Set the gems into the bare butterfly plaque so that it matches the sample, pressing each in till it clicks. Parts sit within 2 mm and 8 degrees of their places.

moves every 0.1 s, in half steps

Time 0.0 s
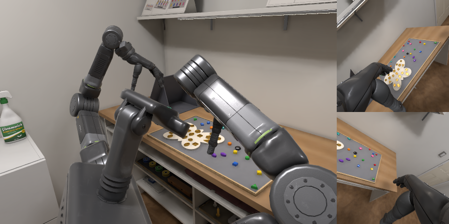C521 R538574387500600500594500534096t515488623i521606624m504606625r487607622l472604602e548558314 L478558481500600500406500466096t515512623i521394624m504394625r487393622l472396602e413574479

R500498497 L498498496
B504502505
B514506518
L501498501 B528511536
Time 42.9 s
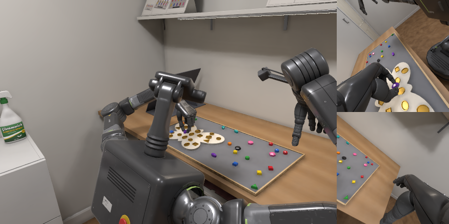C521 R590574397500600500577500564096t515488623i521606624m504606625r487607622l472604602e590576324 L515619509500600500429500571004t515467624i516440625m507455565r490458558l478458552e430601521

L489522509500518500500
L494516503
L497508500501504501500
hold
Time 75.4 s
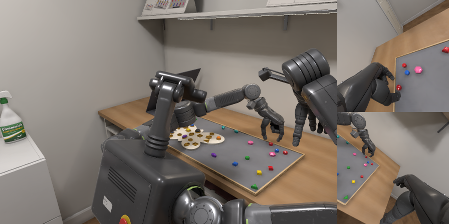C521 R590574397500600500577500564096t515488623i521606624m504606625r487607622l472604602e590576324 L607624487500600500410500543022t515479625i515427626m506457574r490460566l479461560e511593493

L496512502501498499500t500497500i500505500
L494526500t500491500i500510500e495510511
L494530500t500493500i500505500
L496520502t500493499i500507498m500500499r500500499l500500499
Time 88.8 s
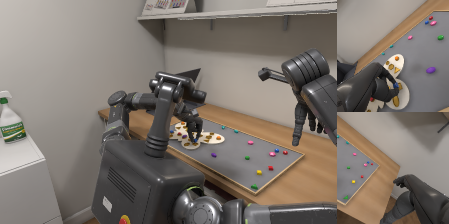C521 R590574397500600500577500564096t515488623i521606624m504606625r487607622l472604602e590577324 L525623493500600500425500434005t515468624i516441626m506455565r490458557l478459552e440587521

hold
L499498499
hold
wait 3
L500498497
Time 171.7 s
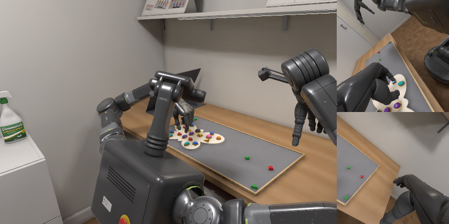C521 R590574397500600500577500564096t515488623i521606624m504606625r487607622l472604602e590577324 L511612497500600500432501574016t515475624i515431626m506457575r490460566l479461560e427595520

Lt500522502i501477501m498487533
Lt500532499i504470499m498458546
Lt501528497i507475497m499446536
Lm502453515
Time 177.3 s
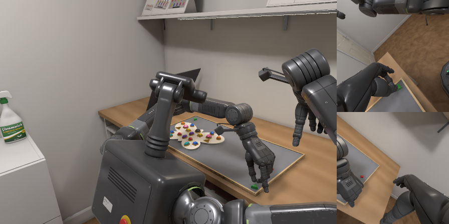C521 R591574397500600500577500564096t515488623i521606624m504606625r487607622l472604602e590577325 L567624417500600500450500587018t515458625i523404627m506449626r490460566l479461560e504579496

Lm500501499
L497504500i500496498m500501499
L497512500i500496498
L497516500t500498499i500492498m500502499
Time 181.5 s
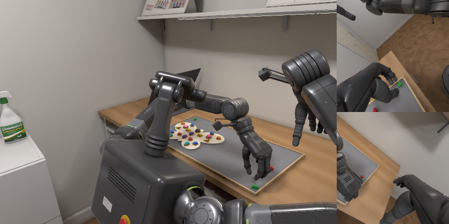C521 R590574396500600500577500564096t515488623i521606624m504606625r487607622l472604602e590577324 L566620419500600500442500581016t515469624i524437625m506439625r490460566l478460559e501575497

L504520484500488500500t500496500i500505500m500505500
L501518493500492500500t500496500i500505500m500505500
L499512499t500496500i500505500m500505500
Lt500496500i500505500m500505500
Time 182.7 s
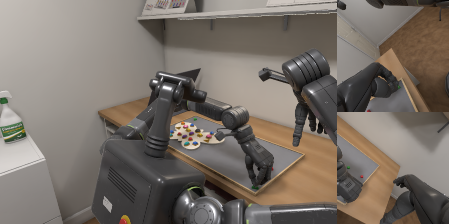C521 R591574397500600500577500564096t515488623i521606624m504606625r487607622l472604602e590577324 L568626417500600500437500577000t515459624i524449625m507450625r490460563l479460557e503575495

L497504500l500500498
L494504503t500495498i499503499
L493502510r500499498
L492502514t500494498i499504499m499503499l500499499
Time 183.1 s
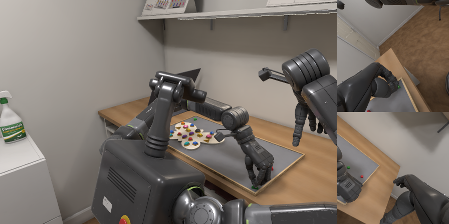C521 R590574396500600500577500564096t515488623i521606624m504606625r487607622l472604602e590577324 L567627417501600500437500578000t515458624i524449625m507450625r490459561l479460555e502575496

L492502517t500493498r500499498l500499498
L492502517r500499498
L491500519t500495498
L492500514
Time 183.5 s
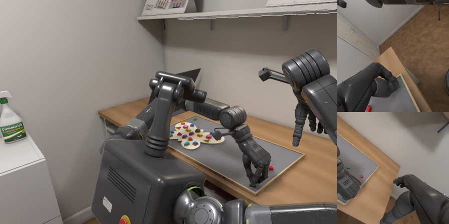C521 R590574397500600500577500564096t515488623i521606624m504606625r487607622l472604602e590577324 L566627420501600500437500578000t515457624i524449626m506450626r490458558l478459553e500576498

L495500509
Lt500494498
Lm500503498
Lr500500499l500500499
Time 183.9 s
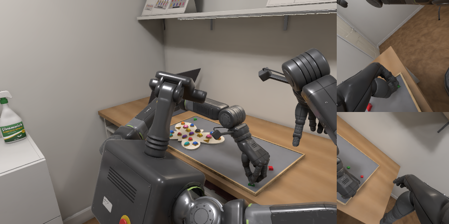C521 R591574397500600500577500564096t515488623i521606624m504606625r487607622l472604602e590577324 L566627421500600500437500578000t515458624i524450626m506450625r490458558l478459553e500576499

hold
L497496503t500500499i500498499m500498499r500500501l501500501
L497488503t500510500i501489500m500489500r500501504l500500502
L499476501t500517500i501484500m500484500l501501505
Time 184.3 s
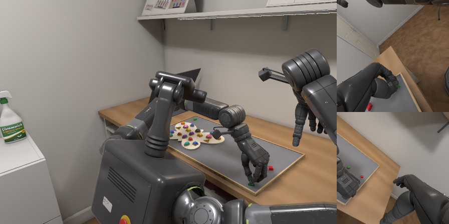C521 R591574397500600500577500564096t515488623i521606624m504606625r487607622l472604602e590577324 L566626421500600500437500578000t515460623i524447625m506446624r490458559l478459554e499576499

L497466500t500516501i500485500m500485501l500501504
L496472502r500500502l500500503
Lr500500502l500500502
L496502502t500501500r500500502
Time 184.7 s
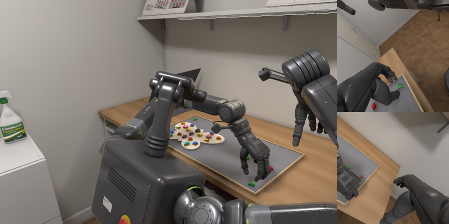C521 R590574396500600500577500564096t515488623i521606624m504606625r487607622l472604602e590577324 L566622422500600500437500578028t515475624i524432625m506432625r490459563l478460558e499575499

L496512502r500500502
L496512502r500500502
Ll500501501
Lr500501501
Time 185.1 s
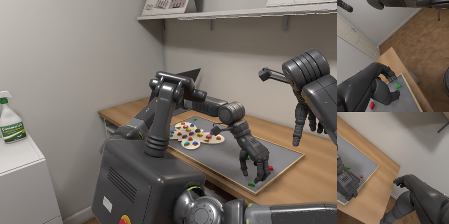C521 R590574397500600500577500564096t515488623i521606624m504606625r487607622l472604602e590577324 L565624422500600500437500578029t515475624i524432625m506431625r490460566l478461560e499576499

hold
hold
L500512497499506501500t500495500i500504500m500505500l501500500
L501524493499510501500e514518497
L500528494500510500500i500504500m500505500
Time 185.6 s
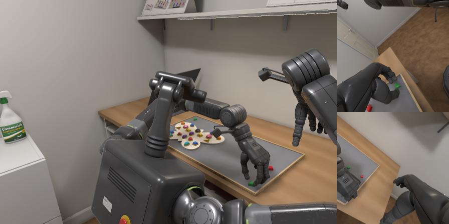C521 R590574397500600500577500564096t515488623i521606624m504606625r487607622l472604602e590577324 L566626421499600500440500580022t515472624i524435625m506435626r490460566l479461560e500578499

L497520497t500496500i500504500m500506500
L496514499i500504500m500505500
L497506500t500496500i500504500m500506500
L499502501t500496500i500505500m500506500
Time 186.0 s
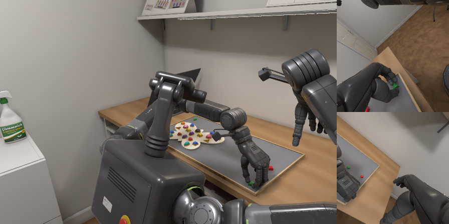C521 R590574397500600500577500564096t515488623i521606624m504606625r487607622l472604602e590577324 L566629421500600500442500581013t515469625i524440625m506442626r490460566l479461560e501579499

Lt500495500i500505500m500506500
Lt499494500i500505500m500506500
Lt499493499i500505500
Lt499498499i500505500
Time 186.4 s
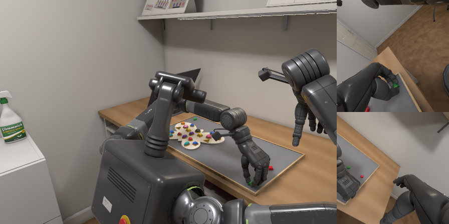C521 R590574397500600500577500564096t515488623i521606624m504606625r487607622l472604602e590577324 L566629421500600500442500581007t516467625i524445626m506447626r490460566l479461560e501579499

L497500500t500493498i499501499m500503498l500500499
L497492500r500499498l500500498
L497480503499496499500r500500497
L497468503499488499500r500500497l500499498
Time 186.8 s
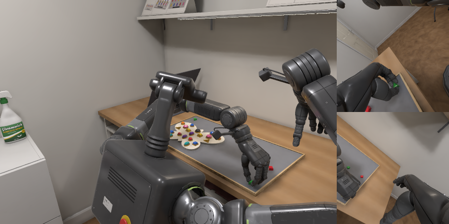C521 R591574397500600500577500564096t515488623i521606624m504606625r487607622l472604602e590577324 L566627421500600500440500580006t516466625i524444625m506447626r490460564l479461558e501578499

L493458510500480500500
L491450521500472500500
L484450540500466500500e452454512
L477458559500462500500e438454518
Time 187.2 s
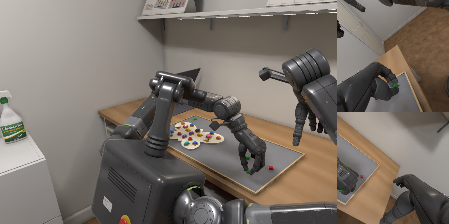C521 R590574396500600500577500564096t515488623i521606624m504606625r487607622l472604602e590577324 L565619425500600500428500569006t516466625i524444625m506447626r490460562l479460557e494571500

L475470573500458500500e431464526
L472482578500458500500e430474527
L471492580500458500500e430478524
L469498581500456500500e430482522
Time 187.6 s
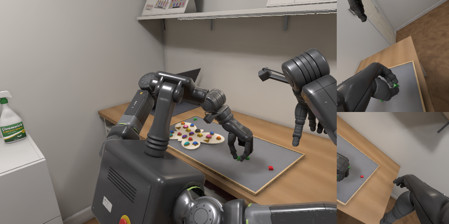C521 R590574397500600500577500564096t515488623i521606624m504606625r487607622l472604602e590577324 L559616442500600499410501543006t516466625i524444625m506447626r490460562l479460557e480564505

L471498580500456500500e435486519
L471496580501458501500i500503500r500499499l500500499e438488516
L471496580501458501500e441490513
L472500581501456501500e445500514
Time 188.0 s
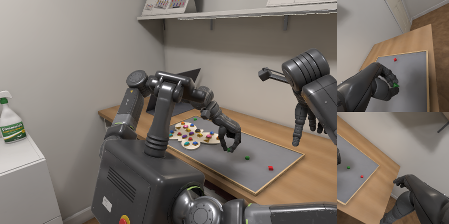C521 R590574397500600500577500564096t515488623i521606624m504606625r487607622l472604602e590577324 L553615457500600499401500515006t516466625i524444626m506447626r490459562l478460556e467562508

L472500581500456500500e452516521
L471498583500456500500e454522522
L469496581500458500500
L471498580501458501500e464520515
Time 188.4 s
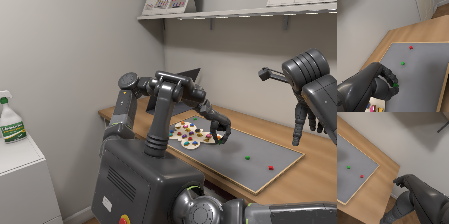C521 R590574397500600500577500564096t515488623i521606624m504606625r487607622l472604602e590577324 L548615474500600499401500485006t516466625i524445626m506447626r490459562l478460556e457565512

L471500580501456501500e465524516
L472500578501456501500
L472504578501458501500
L474508580503458500500
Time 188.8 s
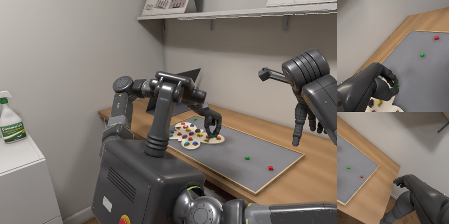C521 R590574397500600500577500564096t515488623i521606624m504606625r487607622l472604602e590577324 L542616489500600499410499457006t516466625i524445626m506447626r490459562l478460556e450569514

L475518570501460499500
L480528553500466500500
L485530533501476501500
L492528517501484501500e504502501
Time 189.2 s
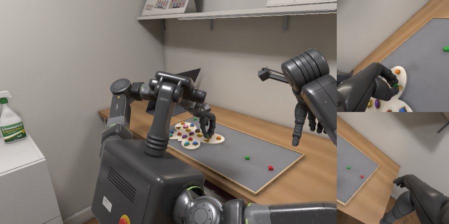C521 R590574397500600500577500564096t515488623i521606624m504606625r487607622l472604602e590577324 L539622499500600500421500439006t516466625i524445626m506447626r490459562l478460556e446572516

L496518507
L499508501
L499502499
hold
hold
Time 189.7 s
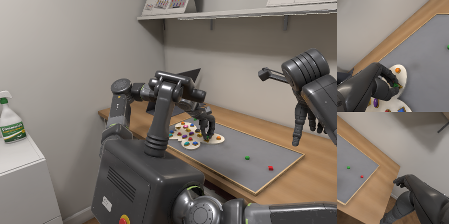C521 R590574397500600500577500564096t515488623i521606624m504606625r487607622l472604602e590577324 L539624500500600500422500437006t516466625i524445626m506447626r490459562l478460556e446572516

hold
hold
L499498499500498500500
L500498497
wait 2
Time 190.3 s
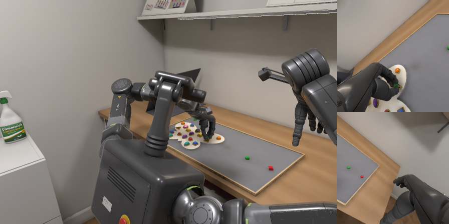C521 R590574397500600500577500564096t515488623i521606624m504606625r487607622l472604602e590577324 L539624499500600500423500437006t516466625i524445626m506447626r490459562l478460556e447571516

hold
L497502500
L497506500501502499500
L497510500
L497510500
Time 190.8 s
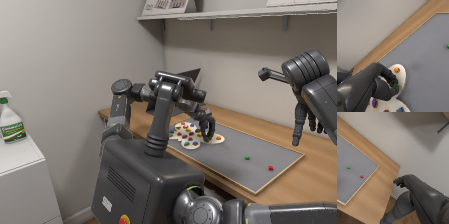C521 R590574397500600500577500564096t515488623i521606624m504606625r487607622l472604602e590577324 L539625499500600500422500437006t516466625i524445626m506447626r490459562l478460556e447572516

L497508500
L499506499
L497506497
hold
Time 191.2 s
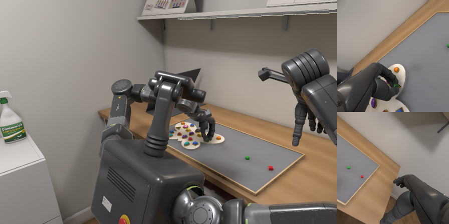C521 R590574397500600500577500564096t515488623i521606624m504606625r487607622l472604602e590577324 L539626499501600501422501437005t516466625i524445626m506447625r490459562l478460556e447573516

hold
L497504500499500501500t500497499i499501499m500501500
L496502499t501500500i500500501m500500501
L496500499t500501500i500499500m500499500
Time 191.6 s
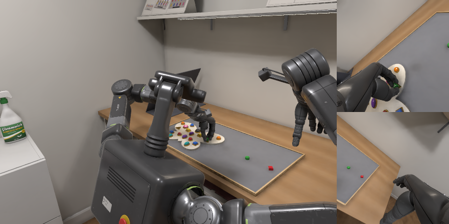C521 R590574397500600500577500564096t515488623i521606624m504606625r487607622l472604602e590577324 L539626499500600500422500437007t516467625i524444627m506447625r490459562l478460556e447573516

Lt500501500i500498500m500498500
L497498500t499502500i500497499m500497500
L497496500t500503500i500497500m500496501
L499488499t499506499i500490499m500488500r500500502l500500501
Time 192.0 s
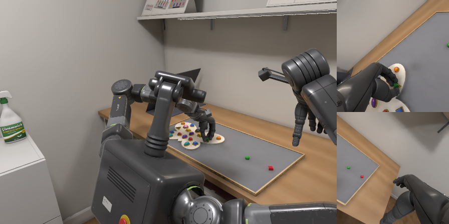C521 R590574397500600500577500564096t515488623i521606624m504606625r487607622l472604602e590577324 L539626499500600500422500437013t516470625i524441626m506444625r490459562l478460556e447573516

L497482497t499503499i500493499m500487500l500500502
L487476496t499501500m500492500r500501503
L476478494t500499500i499500500m500499500r500500502l500500502
L470486494t500499500m500502500r500500502
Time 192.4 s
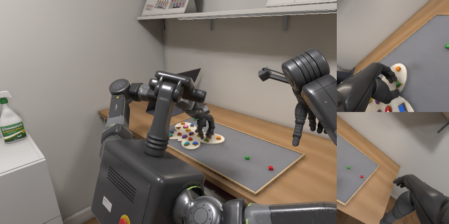C521 R590574397500600500577500564096t515488623i521606624m504606625r487607622l472604602e590577324 L536622499500600500422500437023t515472625i524435625m506434625r491459565l478460558e444572516

L476496494
L486504498l501501501e493518507
L493508499e500520508
hold
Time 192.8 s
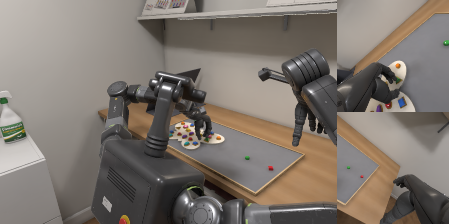C521 R590574397500600500577500564096t515488623i521606624m504606625r487607622l472604602e590577324 L534623498500600500422500437022t515471624i523435625m506435625r491459566l479461560e442575517

L499500499
hold
hold
hold
L500504500
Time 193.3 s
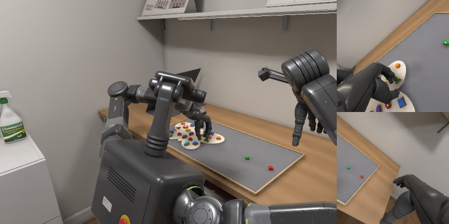C521 R590574397500600500577500564096t515488623i521606624m504606625r487607622l472604602e590577324 L534623498500600500422500437022t515471624i523435625m506435625r491459566l479461560e442575517

L499508499
hold
Li501499501
hold
hold
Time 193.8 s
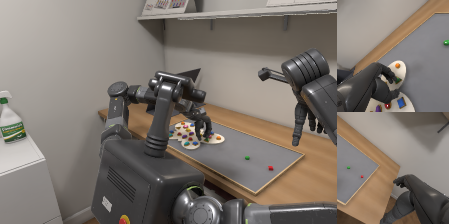C521 R590574397500600500577500564096t515488623i521606624m504606625r487607622l472604602e590577324 L534624498501600500422501437021t515472624i523436625m506435625r491459566l479461560e442575517

L499496499t500504500i501494500m500496500
L497486500499502501500i501493500
L497470511500506500500t500503500i501493500
L496460527500512500500i500499500
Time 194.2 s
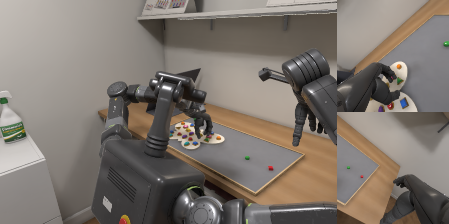C521 R591574397500600500577500564096t515488623i521606624m504606625r487607622l472604602e590577324 L534622499500600500421500438030t515475624i525430625m506431625r491459566l479461560e442575517

L496462554500520500500i499502500
L496472582500526500500
L496486606500532500500
L496494618500534500500e469534506
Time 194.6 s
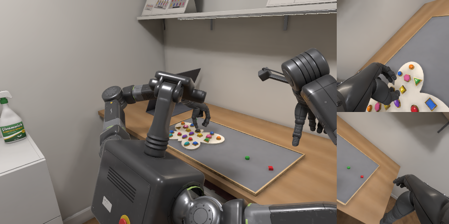C521 R590574397500600500577500564096t515488623i521606624m504606625r487607622l472604602e590577324 L533616516500600500411500455029t515475624i524431625m506431625r491459566l479461560e435580518

L494498622500536500500e486528506
L494496622501536499500e502522507
L496498623501536499500e514520508
L496498623501536499500e530516509
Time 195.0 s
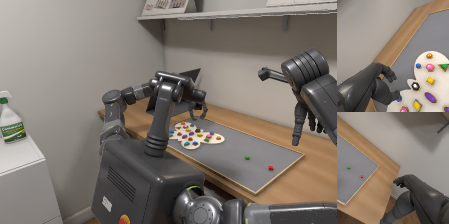C521 R590574397500600500577500564096t515488623i521606624m504606625r487607622l472604602e590577324 L532616541500600499403500478029t515475624i524431625m506431625r491459566l479461560e434585519

L495502625501536499500e550514512
L494506619503534500500e564512508
L495518601503530500500e570512508
L496528576503526500500
